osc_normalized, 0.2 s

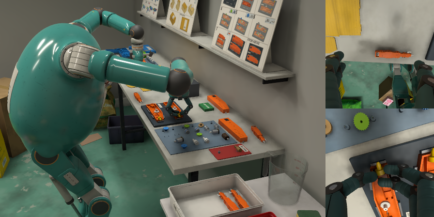R 463 -90 22, 1 -1 -100, -98 22 -1, 4, tips 0 -13 130, 12 14 131, -12 3 129. L 368 272 106, -1 0 -100, 0 -100 0, 126, tips 0 75 145, 12 -74 147, -12 -74 147. Base. Camera -22 -1415 661, 27 88 -39, 95 -30 -2

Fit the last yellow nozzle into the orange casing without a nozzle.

[0.000, 0.000, 0.000, 0.000, 0.000, 0.000, 0.91, 0.000, -0.023, 0.009, 0.000, 0.029, 0.013, 0.000, 0.007, 0.000, 0.000, 0.000, 0.000, 0.000, 0.000, 0.000, -1.00, 0.000, 0.000, 0.000, 0.000, 0.000, 0.000, 0.000, 0.000, 0.000, 0.000, 0.000, 0.000]
